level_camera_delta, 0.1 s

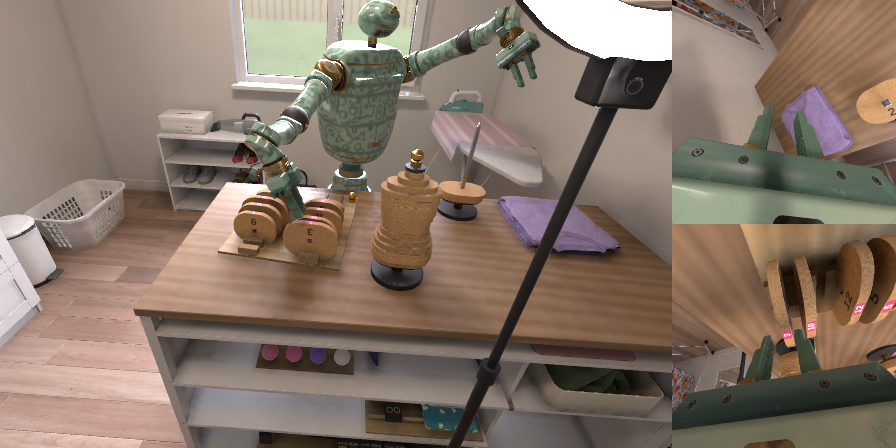R -76 478 819, 43 90 -9, 17 1 98, 29. L 579 157 1105, 23 70 -68, -41 70 58, 29. Base. Camera 1443, 2 53 85, 100 -5 0

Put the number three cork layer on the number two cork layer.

R504509500 L500500500 B500500500
